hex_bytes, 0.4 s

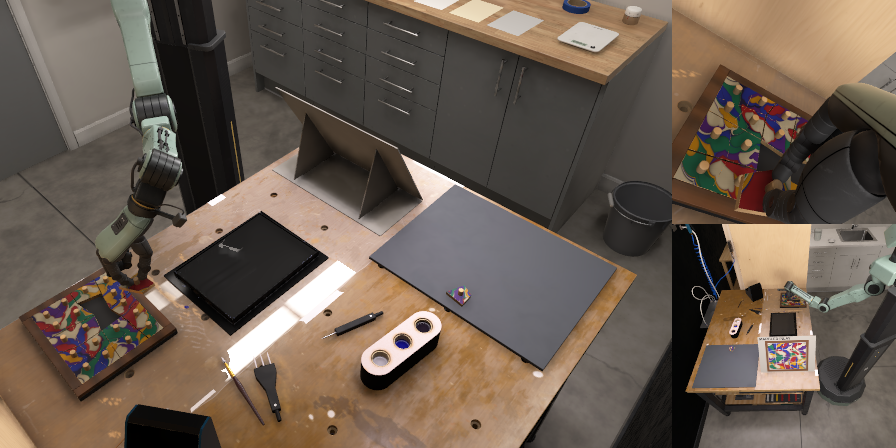R -441 909 778, 0 100 0, -83 1 -56, 1, tips 19 40 148, 22 69 150, 8 52 87, -13 49 77. Base. Camera 1027, 0 69 72, 100 0 0

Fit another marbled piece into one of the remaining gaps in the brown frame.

572BF39817EE810B2AFFF800800800800800800800800800800800800800800800
